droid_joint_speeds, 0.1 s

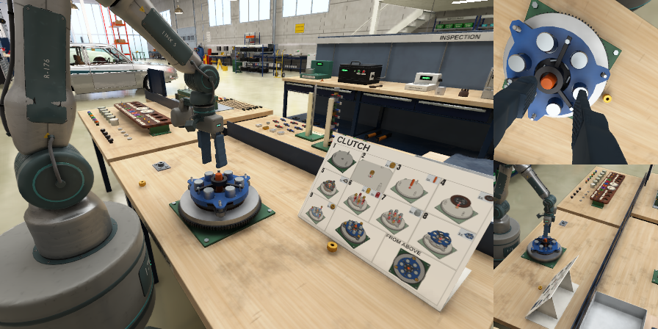R joints -24 7 128 1 45 -6, 381 160 168, 0 1 -100, -49 87 1, 54. Torso joints 130. Base. Camera 269 -588 494, 28 86 -42, 95 -31 -1

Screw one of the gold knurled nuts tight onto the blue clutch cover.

[-0.36, 0.15, -0.05, 0.02, -0.09, -0.98, 0.40, 0.000, 0.000, 0.000, 0.00]
